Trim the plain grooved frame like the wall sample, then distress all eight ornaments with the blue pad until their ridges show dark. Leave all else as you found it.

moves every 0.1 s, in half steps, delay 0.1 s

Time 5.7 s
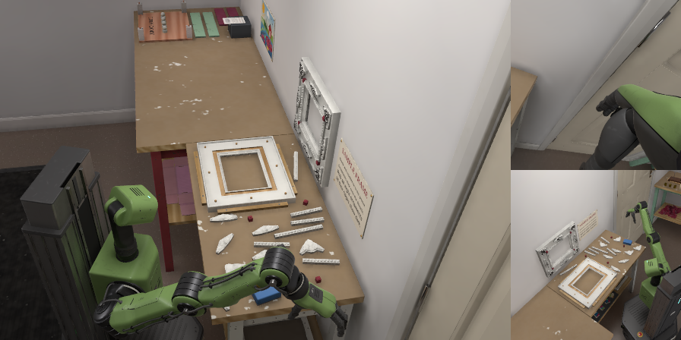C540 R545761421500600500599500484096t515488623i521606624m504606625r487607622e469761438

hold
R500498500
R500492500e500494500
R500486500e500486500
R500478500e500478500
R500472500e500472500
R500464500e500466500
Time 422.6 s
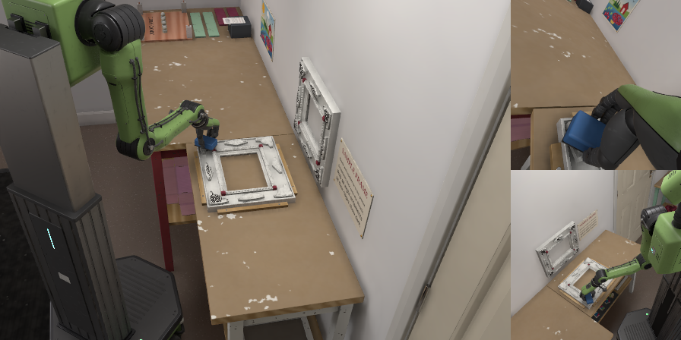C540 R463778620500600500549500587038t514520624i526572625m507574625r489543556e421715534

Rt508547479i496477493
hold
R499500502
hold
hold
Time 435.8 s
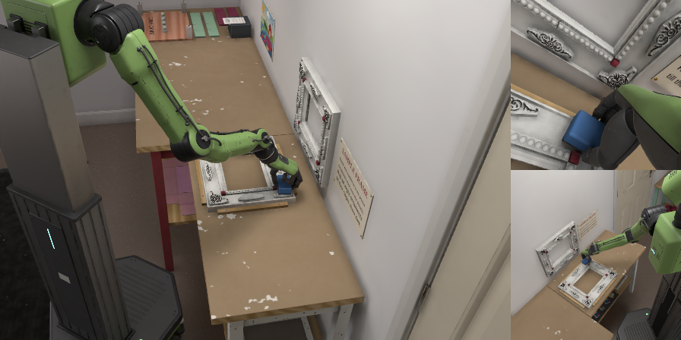C540 R535780568500600500600500503038t515520624i524572625m506573625r489543556e464701517

R470504449
R469504450
R490504484
R516504522
R532504548
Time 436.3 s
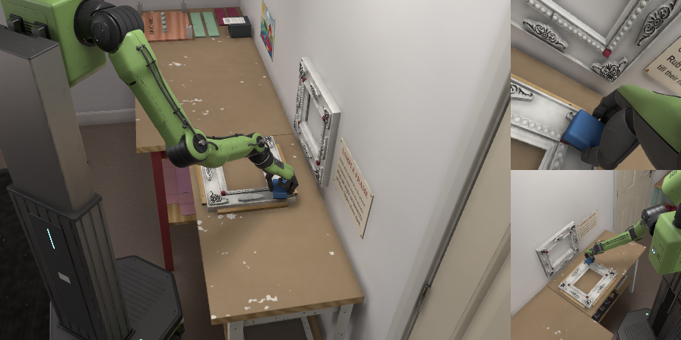C540 R530780561500600500600500503038t516520624i524573625m506573625r489543556e462700511

R530504547
R509504514
R484504474
R470504449
R464502448
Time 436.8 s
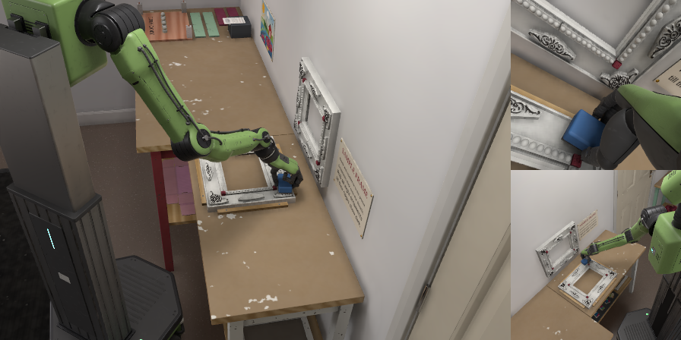C540 R532780563500600500600500503038t516520624i524573625m506573625r489543556e462700512

R458490463
R453478482499494502500
R446480495500482500500
R440492494500470500500
R437500492500462500500
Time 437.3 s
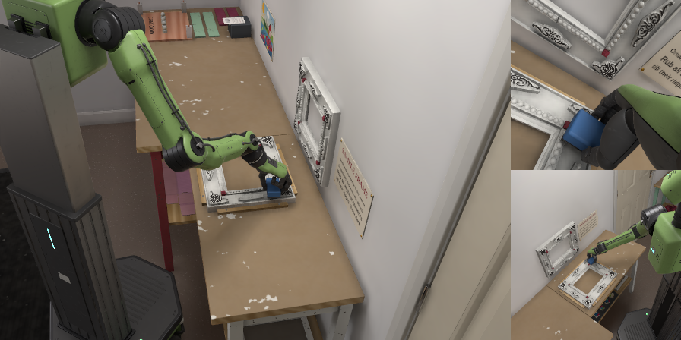C540 R520777558500600500599500514038t516520624i524573625m506573626r489543556e459696498

R440502494500462500500
R448504496500468500500
R456506498500474500500t504547480
R462514496500478500500
R463520497500478500500
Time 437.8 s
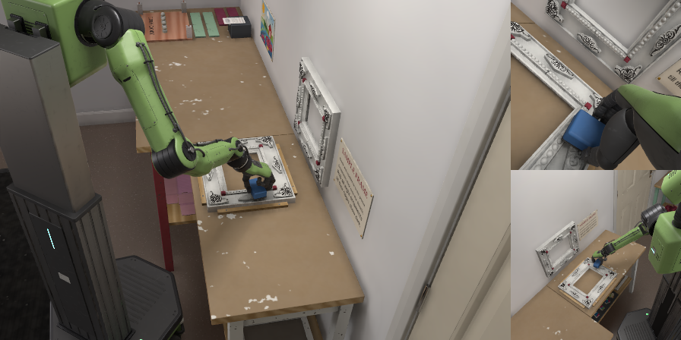C540 R507778556500600500591500540038t515520624i524573625m506573626r489543556e454693489

R456518493500476500500
R454510492500476500500
R488504496500494500500
R528504503500514500500
R554504510500526500500
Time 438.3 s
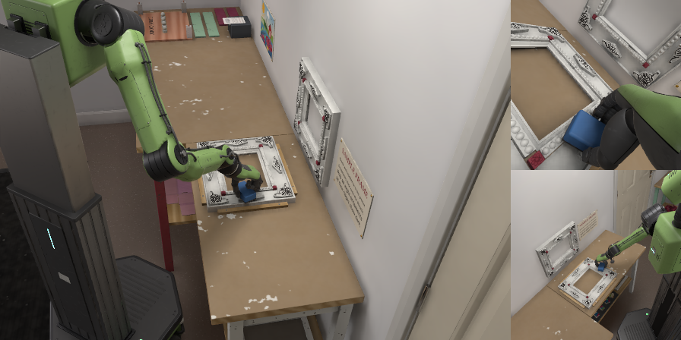C540 R502780556500600500586500551038t515520624i524572625m506573626r489543556e452693488

R553504511500526500500
R519504503500508500500
R477504493500488500500
R451504486499476502500
R451504486500478500500
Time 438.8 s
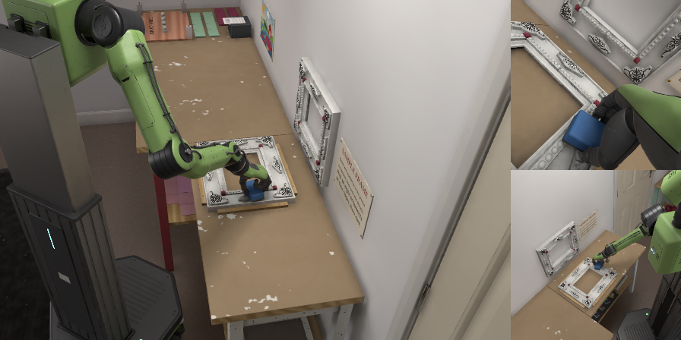C540 R505780557500600500589500546038t514520624i524572625m506573626r489543556e452694488

R487504495500494500500
R529504504500512500500
R555504511500524500500
R555504511500526500500
R519504503499510502500
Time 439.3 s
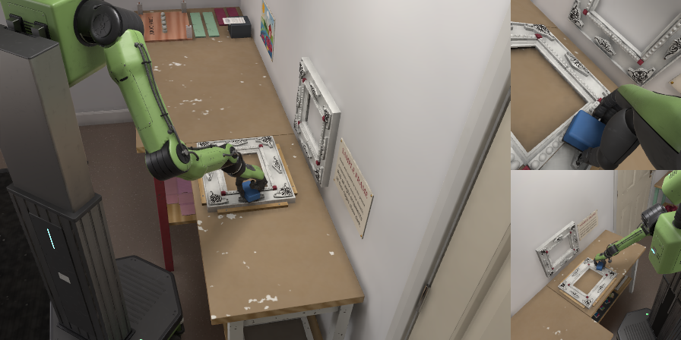C540 R507780557500600500590500543038t515519624i524572625m506573625r489543556e453695491

R477504493499490502500
R451504486499476502500
R447504486500474500500
R464504491500482500500
hold
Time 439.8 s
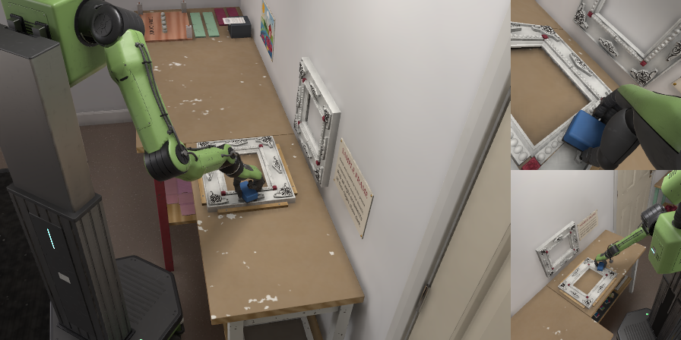C540 R500780555500600500585500553038t514520624i524572625m506573626r489543556e450692486

hold
hold
R500490500499504502500
R504474500499508502500
R517460498499516502500
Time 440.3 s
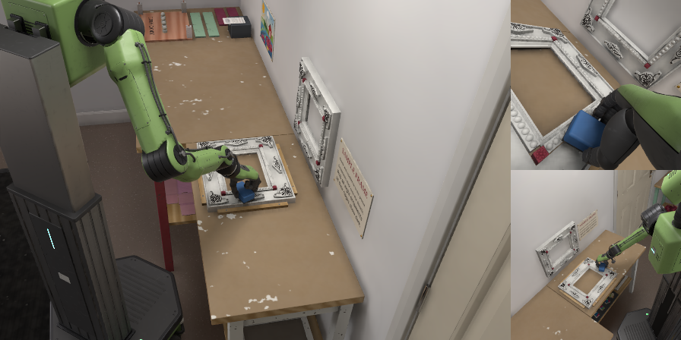C540 R499779555500600500585501553038t514520624i524572625m506573626r489543556e451691485

R528456494497526501500
R533466488497532501500
R537478485497536501500
R537488481496536500500t507547479m500476490
R537490481496536498500
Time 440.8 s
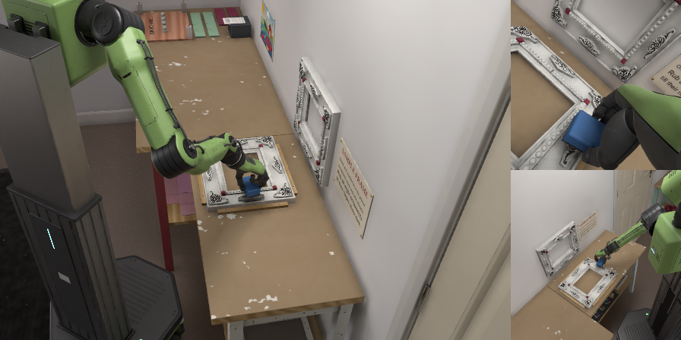C540 R506771552499600498595502530038t514520624i524572625m506573626r489543556e458687485

R538494479498536499500
R537494481499536497500
R537496481497536496500
R537496481497536496500
R535498480497536496500
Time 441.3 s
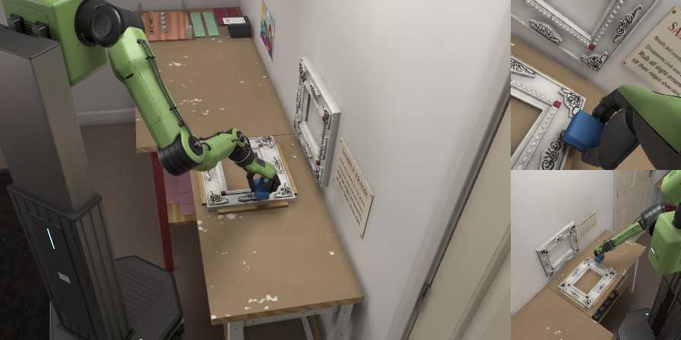C540 R516770547500600496600500498038t515519624i525572625m509573625r489543556e461689489

R534498482500536496500
R534500482500536496500
R535500480498536495500
R537500481498536495500
R536500483498536495500
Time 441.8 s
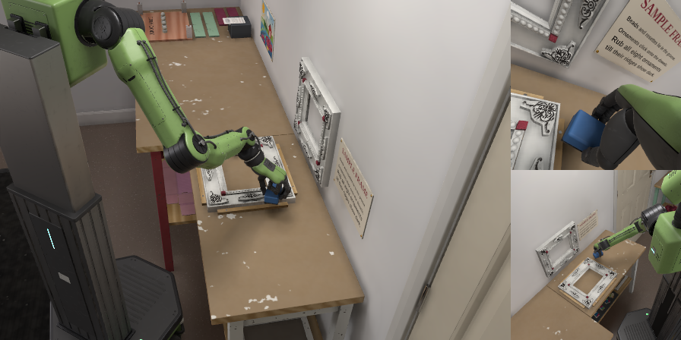C540 R525770542503600495594496467038t515519624i525572625m509573625r489543556e463692496

R534500482498536495500
R534500482498536495500
R534502482498536495500
R532502483500536496500
R528500485500530496500
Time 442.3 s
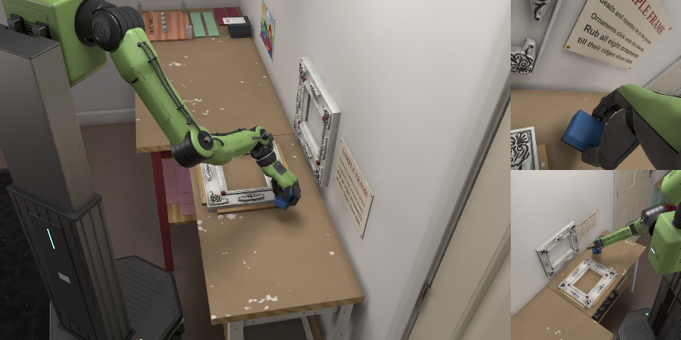C540 R534771537505600493578492438038t515519624i525572625m509573625r489543556e467695506

R523498487500524496500
R512498490
Rt507547479
R500498500500500500500
R500498500
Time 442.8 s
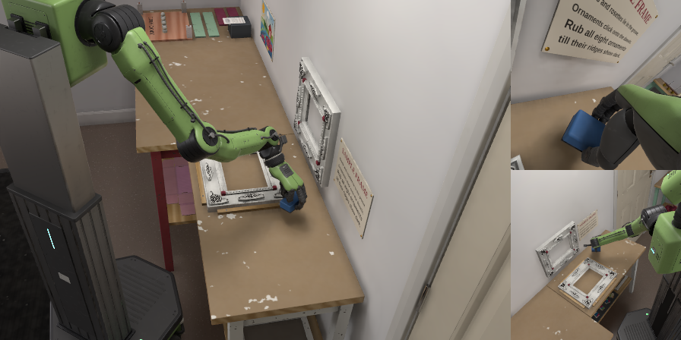C540 R538771535506599492569490428038t516519624i525572625m509573625r489543556e468695509

B499500499
B495500490
B488500475
B479501456
R493498492 B471502440
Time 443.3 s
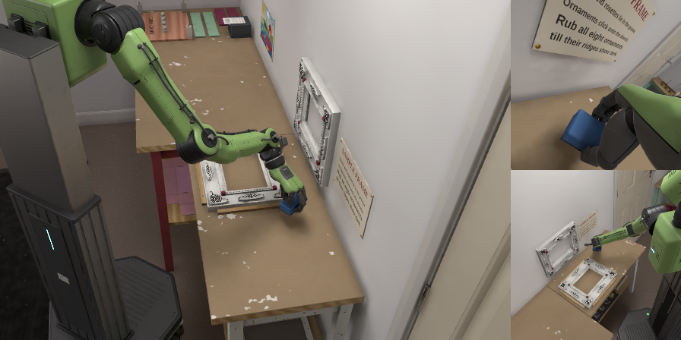C540 R537772523505599491564490424038t517519624i525572625m509573625r489543556e464695499

B467502432
B466502432
B469502437
B474501446
B482501461
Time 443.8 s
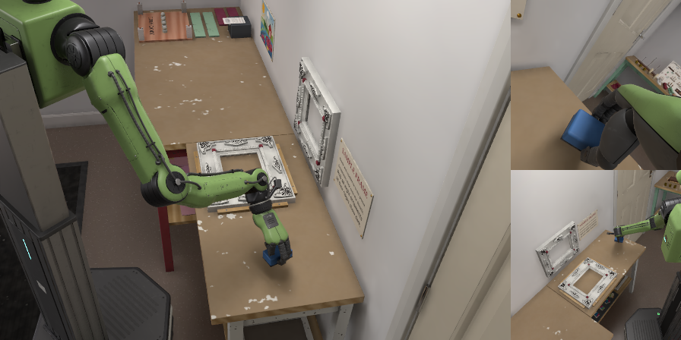C540 R517771468504600492545491411038t517519624i525572625m509573625r489543556e442694464

B490500480
R502508514
R507514505
hold
R501508508
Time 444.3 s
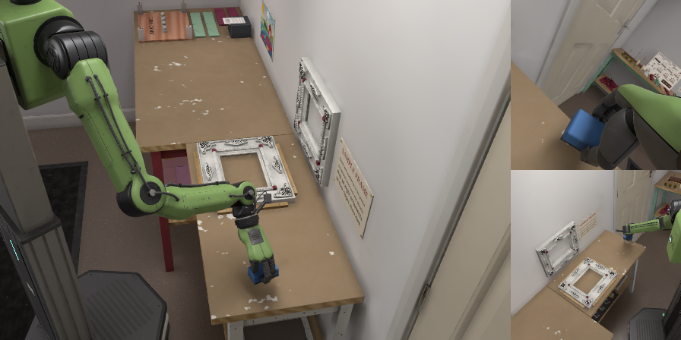C540 R514770463503600491542490410038t517519624i525572625m509573625r489543556e438695460

hold
hold
hold
hold
hold
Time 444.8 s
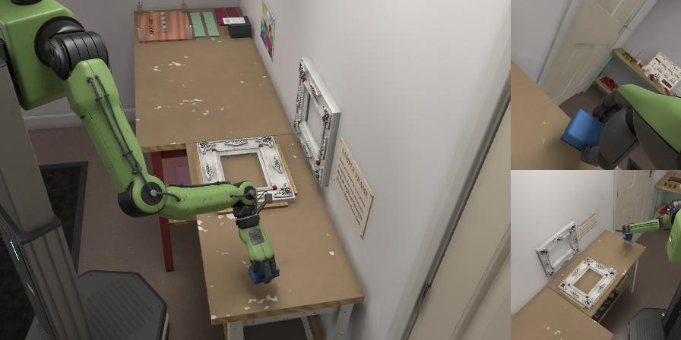C540 R514770463503600491542490410038t517519624i525572625m509573625r489543556e438695460

hold
R501538506504502503500
R510568500507502505500
R513584496509504507500
R510576498509502507500
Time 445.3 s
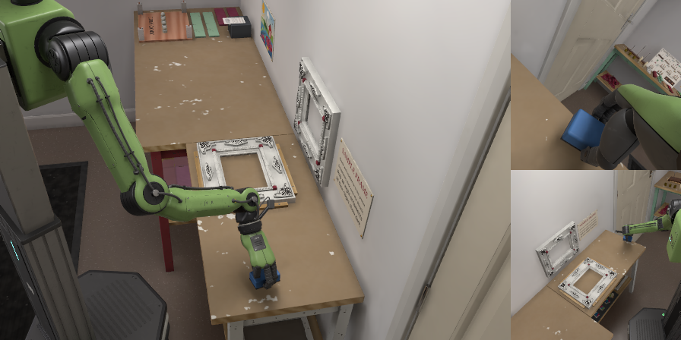C540 R515778462500600494541495409038t517519624i525572625m509573625r489543556e441697467

R504556501507502505500
R497534504
R495514503502500500500
hold
hold
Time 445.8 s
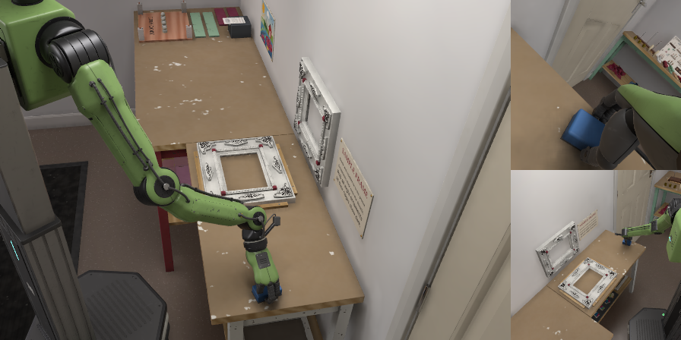C540 R516789462497600499540501408038t517519624i525572625m509573625r489543556e444699474

R495502505t503538487i497481495m497482493
R495502507t501513498i499493499m499494499
Rt500499500i500501500m500501500
Rt500498500i500502500m501502500
R495502505t500497500i500503500m501503500
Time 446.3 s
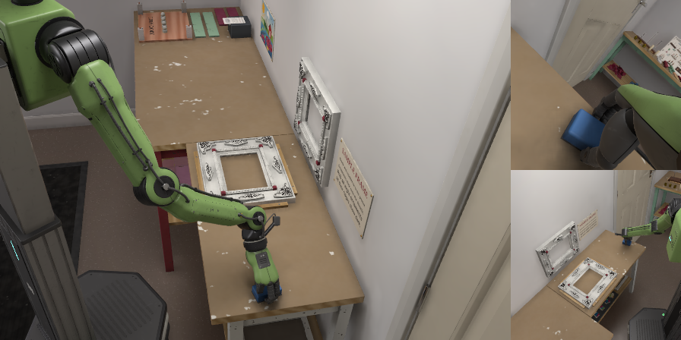C540 R516789462497600499540501408042t517518624i525574625m508575626r489543556e443699473

R495498505t500496500i500503500m501503500
R497492504498500500500t499488500i500511500m500511500r500498504
R497482504496500497500t499492500i499509500m499508500r501497506
R499458506492500497500t498495500i499505500m498506500r501497507
R499434508489500494500t499500500r500499505
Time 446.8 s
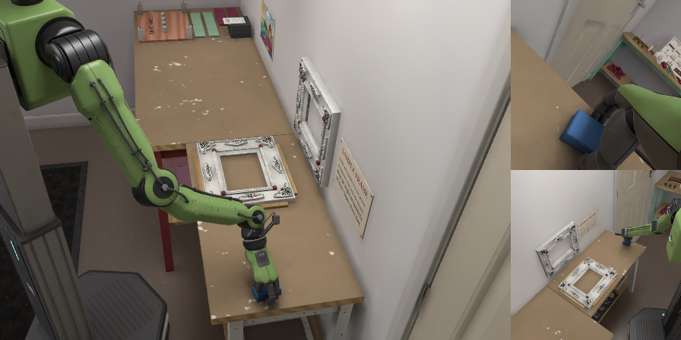C540 R516786462497600498540499408062t516508624i524585625m508584626r490541560e442698470

R501418508485500494500t499501500r500500504
R497418510485500494500
R499418510485500494500r500500502
R499426510486500496500t500501500
R500456510490500499500
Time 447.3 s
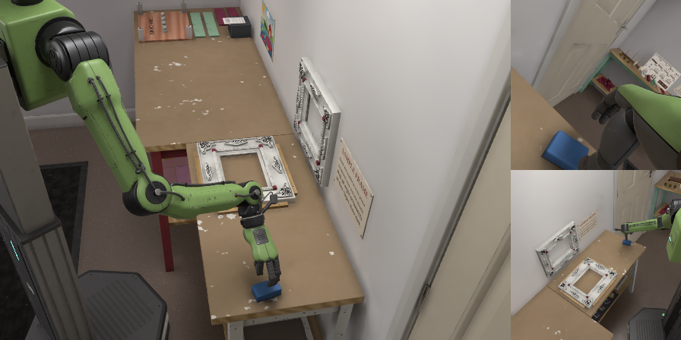C540 R516764462503599486540486409061t515509624i524584625m507585626r490540566e441692459

R499488508496500499500
hold
hold
R501506510
hold
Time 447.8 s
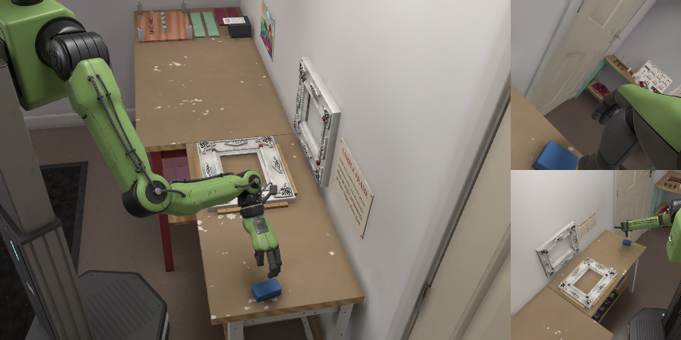C540 R516760462503599483540483410060t515509624i524584625m507585626r490540566e441692458

hold
hold
hold
hold
hold
